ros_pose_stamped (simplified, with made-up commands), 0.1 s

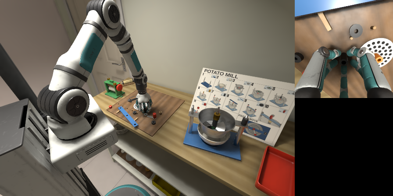R 477 210 1036, 0 0 -100, 90 43 0, 36, tips 0 -26 147, 25 -8 147, 15 21 147, -15 21 146, -25 -8 147. Base. Camera 96 -456 1650, 44 70 -56, 81 -58 -10
pose: {position: {x: 0.4773, y: 0.2096, z: 1.0359}, orientation: {x: 0.534, y: 0.845, z: 0.001, w: 0.002}}
gripper: {position: 0.0355}
thumb: {thumb_x: 0.0000, thumb_y: -0.0258, thumb_z: 0.1469}
index: {index_x: 0.0249, index_y: -0.0082, index_z: 0.1470}
middle: {middle_x: 0.0151, middle_y: 0.0206, middle_z: 0.1468}
ring: {ring_x: -0.0150, ring_y: 0.0212, ring_z: 0.1465}
little: {little_x: -0.0249, little_y: -0.0082, little_z: 0.1469}
base: {forward: 0.0000, left: 0.0000, turn_left: 0.000}

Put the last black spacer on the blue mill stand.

pose: {position: {x: 0.4773, y: 0.2098, z: 1.0359}, orientation: {x: 0.534, y: 0.845, z: 0.002, w: 0.002}}
gripper: {position: 0.0305}
thumb: {thumb_x: 0.0000, thumb_y: -0.0213, thumb_z: 0.1470}
index: {index_x: 0.0209, index_y: -0.0067, index_z: 0.1470}
middle: {middle_x: 0.0131, middle_y: 0.0171, middle_z: 0.1468}
ring: {ring_x: -0.0130, ring_y: 0.0187, ring_z: 0.1465}
little: {little_x: -0.0209, little_y: -0.0067, little_z: 0.1469}
